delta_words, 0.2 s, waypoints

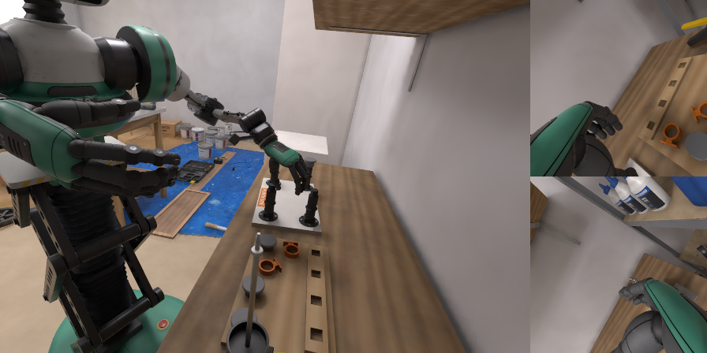R -136 93 303, 72 3 69, 63 39 -67, 96, tips 15 -12 123, 21 106 124, 4 106 125, -13 107 122, -28 104 102. L 97 325 642, 26 96 -4, -74 23 63, 56, tips 15 -11 124, 21 -82 125, 4 -82 125, -13 -83 122, -27 -85 109. Base. Camera 503, 4 42 91, 100 -9 0

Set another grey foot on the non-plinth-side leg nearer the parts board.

R right 0 tipaway 0 L left 19 down 15 near 52 tipaway 1 cw 4 tipleft 2 close 1t500500500i500500500m500500500r500500500 B500500500
